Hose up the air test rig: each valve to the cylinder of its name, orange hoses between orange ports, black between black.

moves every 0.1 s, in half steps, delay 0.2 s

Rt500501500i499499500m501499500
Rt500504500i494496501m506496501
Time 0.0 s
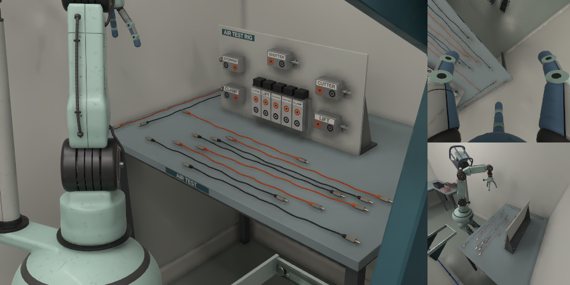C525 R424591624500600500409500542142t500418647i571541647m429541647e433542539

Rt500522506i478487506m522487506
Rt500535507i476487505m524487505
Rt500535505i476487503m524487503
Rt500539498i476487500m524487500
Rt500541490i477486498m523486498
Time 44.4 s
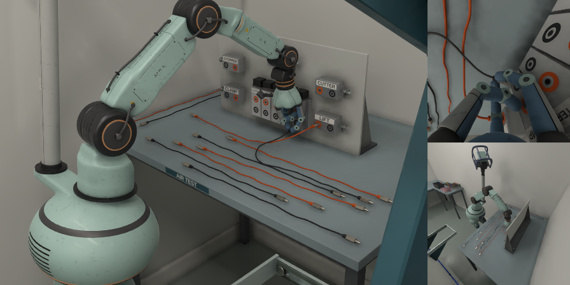C525 R554678658512599508583485554016t500528601i506497641m486500644e485574608

R503488506507500490500
R503490506505500491500
R503490506505500491500
hold
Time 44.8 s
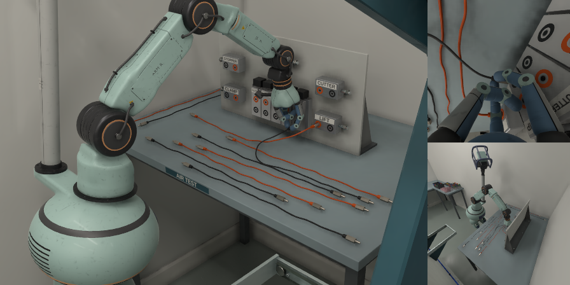C525 R554676659519598512582478553017t500528601i506495640m486499644e483570607

Rt500500501
hold
hold
R506500506505498491500t500500501
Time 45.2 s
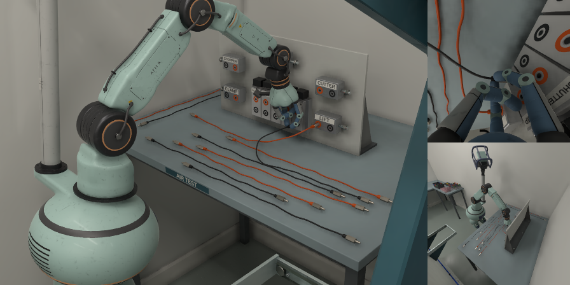C525 R554675659521597514581475553017t500528602i506495640m486499644e482569606

R506500506510498484500t500500498
R504500507512500481500
R506502508512500481500
R510500510510500484500
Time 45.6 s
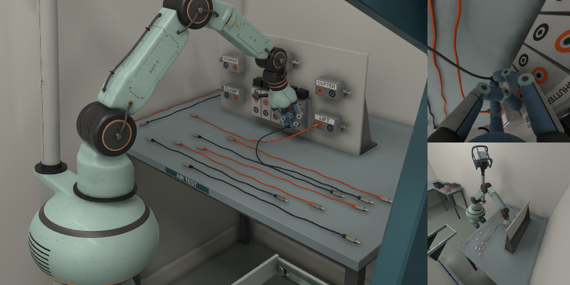C525 R554675659529594519578465551018t500528600i506493639m486498643e480566605

R512498511507500490500
R510500510
R509500508503498497500
hold
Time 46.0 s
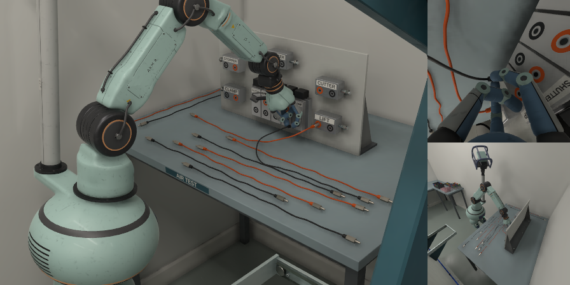C525 R555675660536590523576457549020t500528600i505489637m486500644e478565604

hold
R507502507501500499500
hold
R504502504496496504500
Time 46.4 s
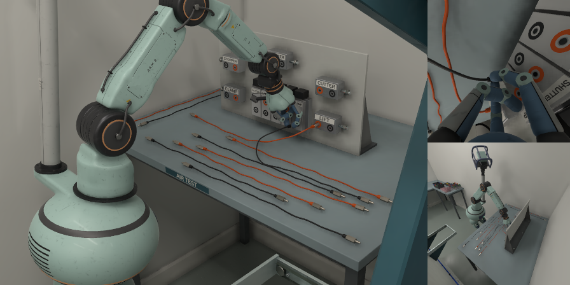C525 R555675660536590524575456549020t500528600i504489637m485500644e478565604

R501500499489490512500
R496502496488486516500
R491502495486486517500
R488500492486488517500
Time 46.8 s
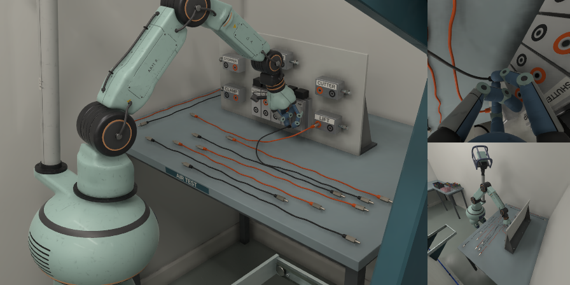C525 R554675659528594520575465556018t500528600i505493639m486504645e480566604

R488500489486488517500
R490502490486488517500
R490502490486488517500
R493500493492492512500t500500503i493505498
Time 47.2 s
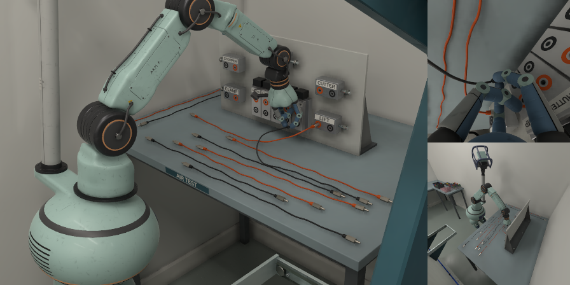C525 R551676657514598512573482566017t500528600i503494639m488509645e482569606

Rt500499500i496506500m507492496
Ri498507502m506492496
Ri497503499m504496497
Rt500500499
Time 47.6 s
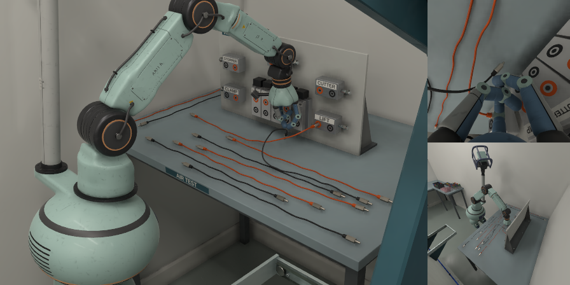C525 R550676656509599509571488569012t500528600i499496637m492506644e484570606

hold
Rt500501501
Ri514510509m493502503
Rt500501502
Rt500500502i514510509
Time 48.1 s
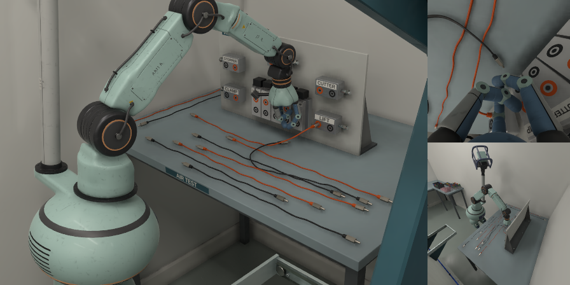C525 R550676656509599509571488569012t500528600i498496636m492506644e484570606

Ri509506504
Rt500499498
Ri503502501
hold
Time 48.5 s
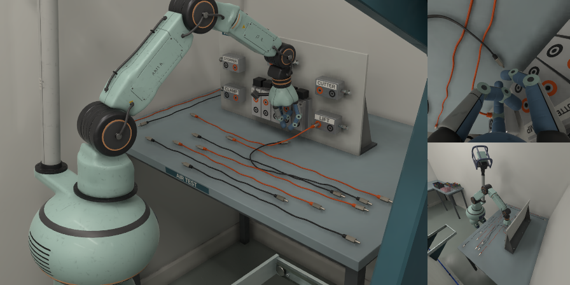C525 R550676656509599509571488569024t500528602i513507646m486508646e484570606

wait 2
Rt500500501
hold
Rt500501502
Rt500501502
R499494499
R494484494
